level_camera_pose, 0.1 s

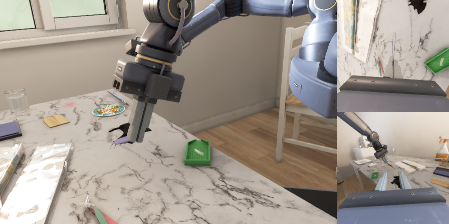R -45 136 851, -25 5 -97, -97 0 25, 32. L -70 211 459, -32 93 -16, 83 36 43, 2. Camera 300, -2 35 94, 100 6 0
R489534463475505403403500525032 L482553365468593484583536543002

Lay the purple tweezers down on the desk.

L479558365465592481581540542005
